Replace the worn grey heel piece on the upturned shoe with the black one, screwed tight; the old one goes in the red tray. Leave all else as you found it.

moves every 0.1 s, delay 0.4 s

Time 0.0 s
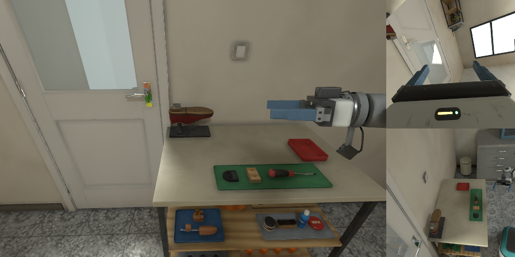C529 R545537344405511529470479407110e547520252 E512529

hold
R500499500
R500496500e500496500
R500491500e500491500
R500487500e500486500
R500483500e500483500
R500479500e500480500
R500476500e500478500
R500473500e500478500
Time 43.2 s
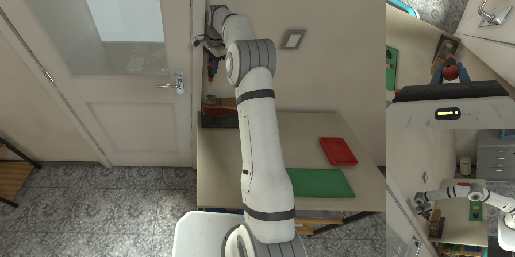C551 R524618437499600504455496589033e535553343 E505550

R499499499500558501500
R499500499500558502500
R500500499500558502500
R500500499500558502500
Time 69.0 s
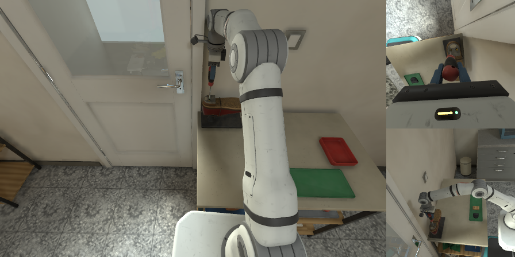C551 R524620430499600504492496600033e536546338 E505550

R498505501500445498500
R499505501500448499500
R499501501499464499500
R499497501499486500500
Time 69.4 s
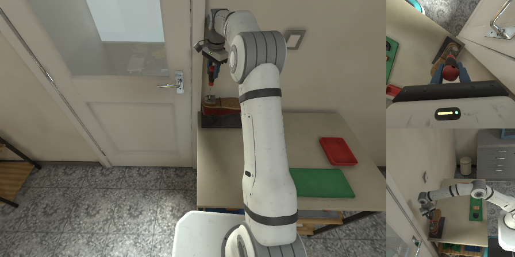C551 R524620431499600502425498566033e535548339 E505550

R500496500500519500500
R501497499500546501500
R501498498501559502500
R501500498500561502500
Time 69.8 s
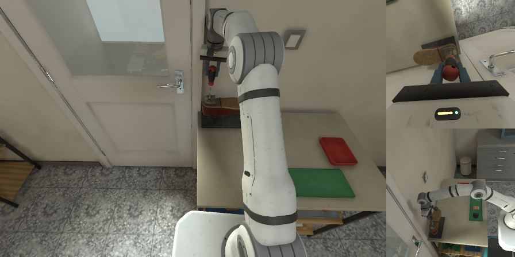C551 R524620431500600502401500512033e535548339 E505550

R501499498500562502500
R501500498500562502500
R500499498500562502500
R500499497500562502500
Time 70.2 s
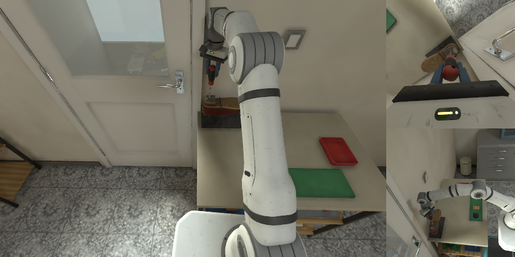C551 R524619431499600503427497568033e536547338 E505550

R499499497500562501500
R499499498500562501500
R498500499500562502500
R498500499500562502500
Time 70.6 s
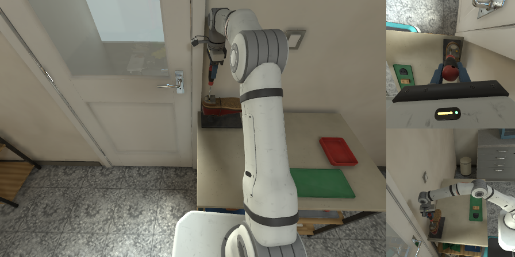C551 R524619430498600504506496600033e536546337 E505550

R498500499500562502500
R498500499500562502500
R498500500500562502500
R499500500500562502500
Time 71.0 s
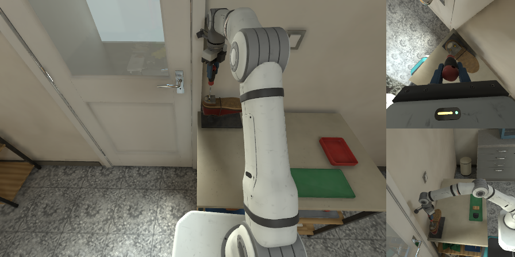C551 R524619430499600505581498559033e535545336 E505550

R499499501500562502500
R499499501501562502500
R499499502501562502500
R499499502500562502500
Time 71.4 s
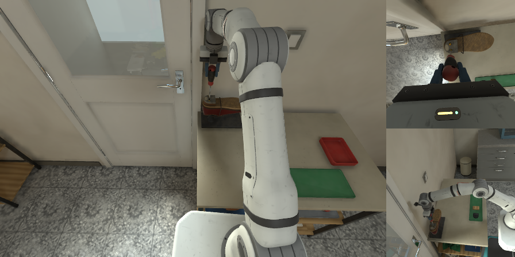C551 R523619429501600505597501475033e534545336 E505550

R500500502500562502500
R500503502500559502500
R500505501500543501500
R500506500500525501500
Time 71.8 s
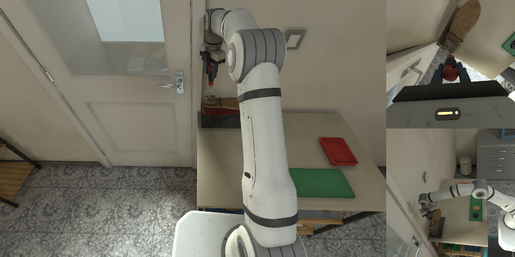C551 R522619430502600504542503409033e534546337 E505550

R500505500500511500500
hold
R500505500500500500500
hold
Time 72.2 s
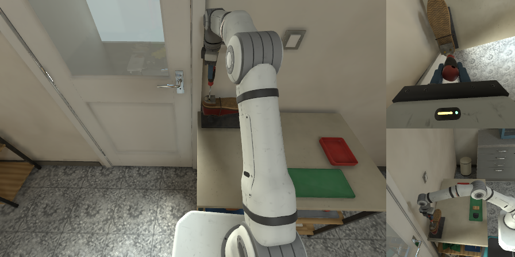C551 R522620431502600503473503404033e534548338 E505550

hold
R500505500499475499500
R500505499499450499500
R500505499500437498500
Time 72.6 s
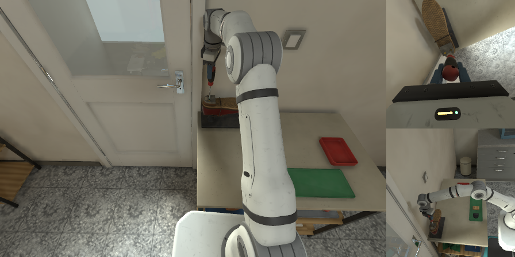C551 R522620431502600503467504406033e534547338 E505550

R500505498500436498500
R500505499500436498500
R501505499500436498500
R501505500499436498500
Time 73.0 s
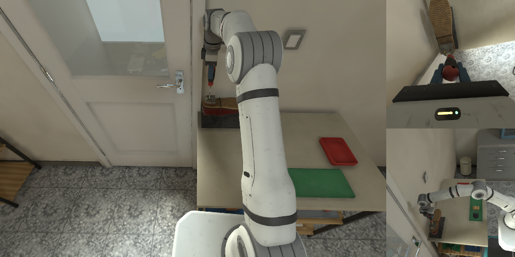C551 R522620431502600504510504401033e534546338 E505550

R502505500500435498500
R502505500500435498500
R502505500500436499500
R501505501500436498500
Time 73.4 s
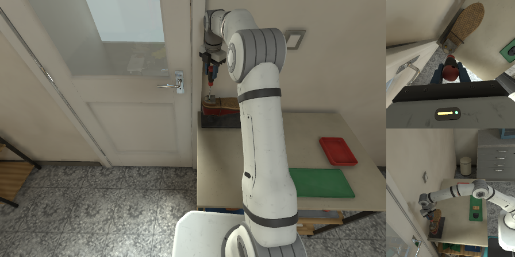C551 R523620430501600505584502445033e534545336 E505550

R501505501500436498500
R501505502500436498500
R501505502499436498500
R500505502499435498500
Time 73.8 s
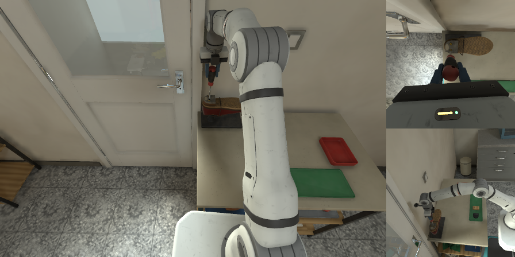C551 R524620430499600506595499531033e535545336 E505550

R500505502500435498500
R500505502500436498500
R500505502500436498500
R499505502500436498500
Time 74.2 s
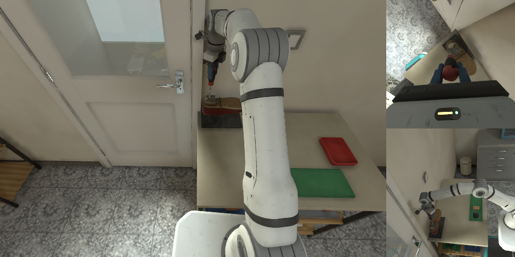C551 R524619430499600504536497593033e536546337 E505550

R499505502500436498500
R498505502499436498500
R498505502499439498500
R499501500500458499500
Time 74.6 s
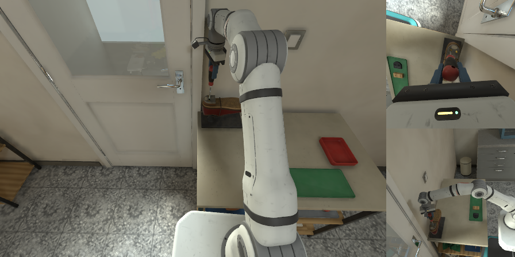C551 R524619431499600503449497586033e536547338 E505550

R500497500500483500500
R501497500500517501500
R501497499500545501500
R501499498500559501500
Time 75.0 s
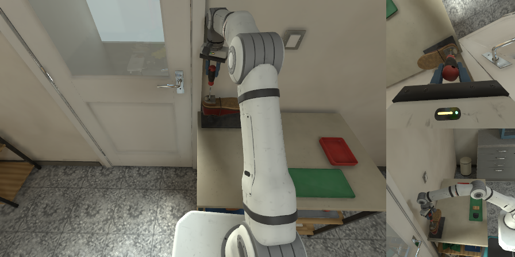C551 R524619431500600502402500519033e535548339 E505550

R501499498500562502500
R501500498500562502500
R500499498500562502500
R500499497500562501500
